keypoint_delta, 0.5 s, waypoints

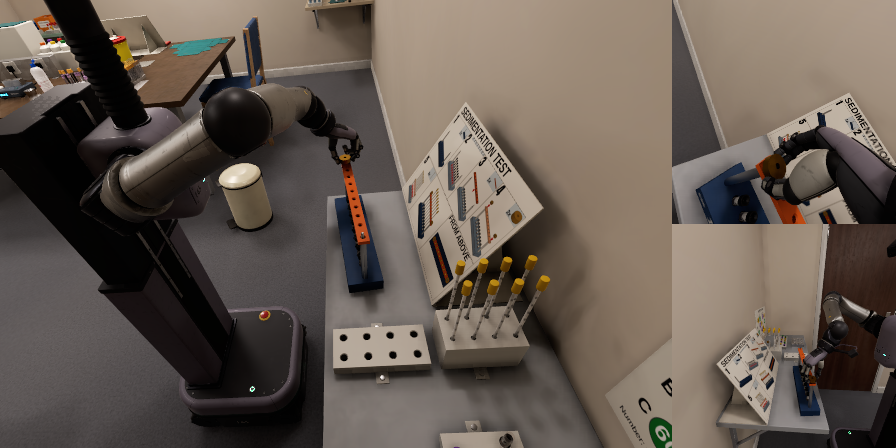R -19 463 758, 0 100 0, 92 0 39, 26, tips 13 20 105, 20 59 106, 5 58 105, -8 34 54. Base. Camera 1437, -6 67 74, 100 9 0

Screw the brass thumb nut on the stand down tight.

R500500500513499522484500480t500512497i499491498m500495498r500500497 B500500500
